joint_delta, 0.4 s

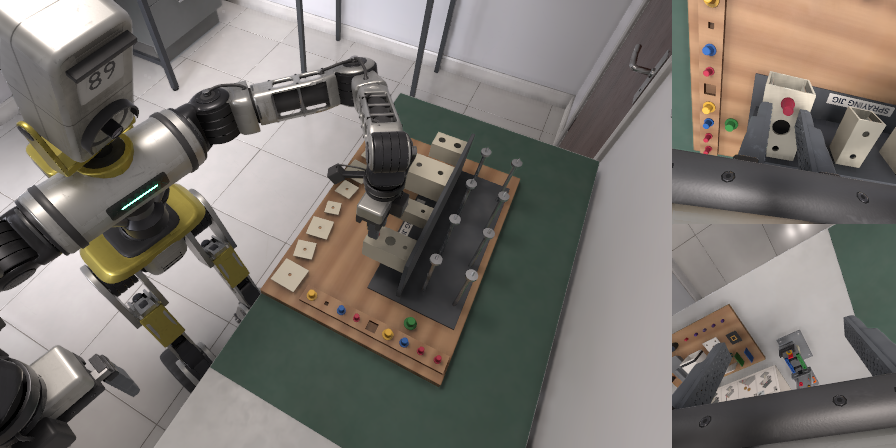R joints 150 36 -125 81 -47 104 -145, 420 -240 370, 0 0 -100, 0 100 0, 110. L joints 100 58 -81 101 99 -106 58, 432 286 193, 1 0 -100, -24 97 0, 24. Torso joints 384. Base. Camera 671 -102 877, -37 41 -83, 74 67 0

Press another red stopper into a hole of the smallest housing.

L474389492449478530554500 B500500500
